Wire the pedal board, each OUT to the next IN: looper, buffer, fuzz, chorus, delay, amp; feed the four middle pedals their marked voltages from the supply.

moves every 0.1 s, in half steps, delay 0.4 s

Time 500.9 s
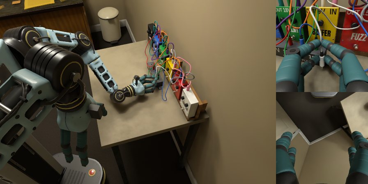C551 R465611308500600500522500597112t519434631i519566631m481566631r481434631e420570247 L511706434586509551551500414000t518506632i519490632m481490631r481511631e422645442

L463472619508536487500
L482482623507536489500
L511494614505534491500
L537504597505530492500
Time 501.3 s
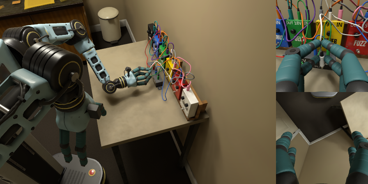C551 R464611308500600500522500597112t519434631i519566631m481566631r481434631e420570247 L502698445593501538538500407000t518506632i519490632m481490631r481511631e417632452

L551510570502524496500
L551510544502520498500
L536508522
hold
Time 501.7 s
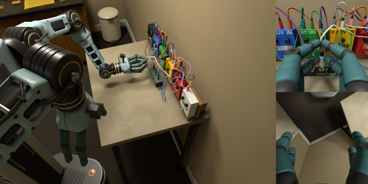C551 R464611308500600500522500597112t519434631i519566631m481566631r481434631e420570247 L501695463598494519519502402000t518506632i519490632m481490631r481511631e416629454

L508500501
hold
hold
hold
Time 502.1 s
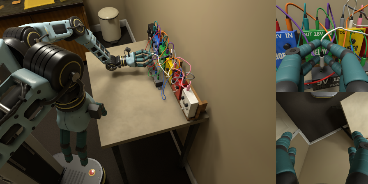C551 R465611308500600500522500597112t519434631i519566631m481566631r481434631e420570247 L508697470599492508508503400000t518506632i519490632m481490631r481511631e418635450

hold
hold
L498496496
hold
hold
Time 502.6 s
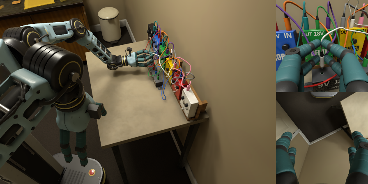C551 R464611308500600500522500597112t519434631i519566631m481566631r481434631e420570247 L509697470599492508508503400000t518506632i519490632m481490631r481511631e418636450

hold
L496506500t500479488i500529483m500527485r500474485
L494516501502500502500t500474483i500537475m500534477r500466477
L494522501t500473482i500537473m500535476r500465476
L496522500i500537473
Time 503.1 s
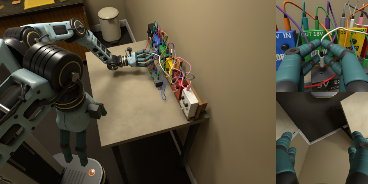C551 R464611308500600500522500597112t519434631i519566631m481566631r481434631e420570247 L509697470599492508508503400000t518506632i519490632m481490631r481511631e418636450

L498522500500500502500i500535474m500535476
L498520498
L498522498
L498522498
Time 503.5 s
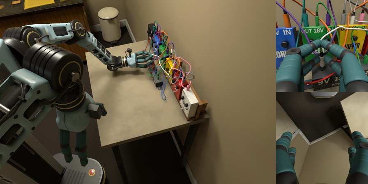C551 R464611308500600500522500597112t519434631i519566631m481566631r481434631e420570247 L509700471599493508508503400000t518503631i519493631m481490631r481510631e418638448

L498520498t500476484
hold
hold
hold
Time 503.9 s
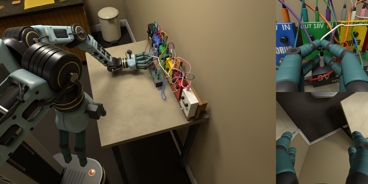C551 R464610308500600500522500597112t519434631i519566631m481566631r481434631e420570247 L508703471599493508508503400000t518503631i519493631m481490631r481510631e419642446

hold
L498506498
L498500498
L498496500
L498494500
hold
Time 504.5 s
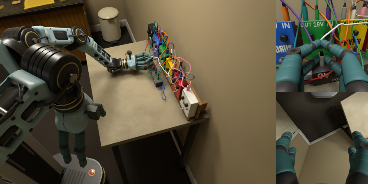C551 R464611308500600500522500597112t519434631i519566631m481566631r481434631e421570247 L508703471599493508508503400000t518503631i519493631m481490631r481510631e419643445

hold
hold
hold
hold
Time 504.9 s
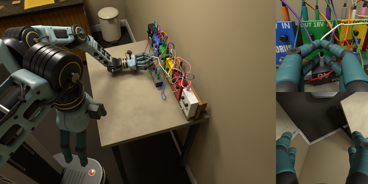C551 R464611308500600500522500597112t519434631i519566631m481566631r481434631e420570247 L508703471600494508508503400000t518503631i519493631m481490631r481510631e419641447

hold
L496494500
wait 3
Li500534475
Lt501484490i500526483m500527484r500474484
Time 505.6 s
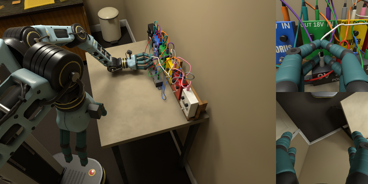C551 R464611308500600500522500597112t519434631i519566631m481566631r481434631e420570247 L508703471600494508508503400000t518503631i519493631m481490631r481510631e419640447

L498496500t500500497i500507495m500509495r500491495
Lt500512500i500492500m500495500r500505500
Lt500513500i500489500m500493500r500507500
Lt501512500i500487501m500492500r500506500
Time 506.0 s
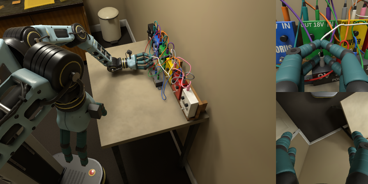C551 R465611308500600500522500597112t519434631i519566631m481566631r481434631e420570247 L508703471600494508508503400000t518504631i519493631m481490631r481510631e418640447

Lt501506500i500493501
Lt500501500i500498500m500498500r500501500
Li500501500
hold
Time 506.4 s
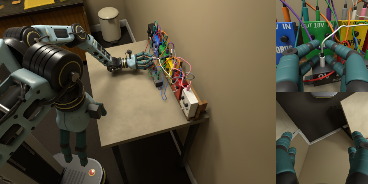C551 R464611308500600500522500597112t519434631i519566631m481566631r481434631e420570247 L508702471600494508508503400016t518517631i519485630m481484631r481516631e419640447

hold
Lm500501500
hold
hold
hold
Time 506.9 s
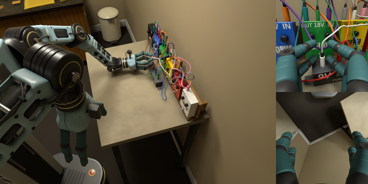C551 R464611308500600500522500597112t519434631i519566631m481566631r481434631e420570247 L508703471600494508508503400018t518518631i519483631m481483631r481517631e419640447

hold
L470494495500502500500
L443488492500504504500
L411474484498508514500
L394458476498514522500t500507500i500492500m500492500r500507500
L392438462497514530500t500513500i500486500m500486500r500513500
L399420450497512530500
L416402438497502526500i500492500m500492500r500508500
